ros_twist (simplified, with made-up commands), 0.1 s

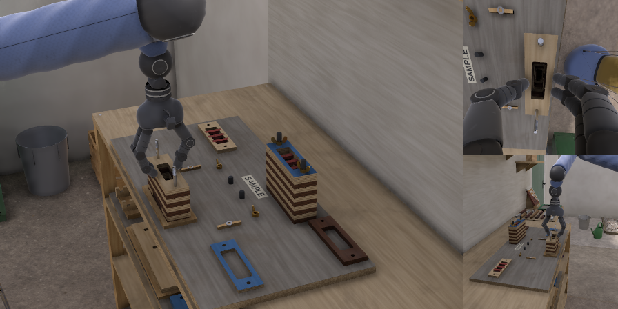R 608 -125 136, 0 0 -100, -100 0 0, 43, tips 0 -34 176, 15 32 178, -15 32 178. Base. Camera 200 -1721 1025, 30 83 -47, 93 -36 -3

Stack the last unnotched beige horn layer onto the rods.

twist: {linear: {x: 0.009, y: -0.011, z: 0.169}, angular: {x: 0.00, y: 0.00, z: 0.00}}
gripper: {position: 0.043}
thumb: {thumb_x: 0.000, thumb_y: 0.000, thumb_z: 0.000}
index: {index_x: 0.000, index_y: 0.000, index_z: 0.000}
middle: {middle_x: 0.000, middle_y: 0.000, middle_z: 0.000}
cmd_vel: {linear: {x: 0.000, y: 0.000}, angular: {z: 0.00}}
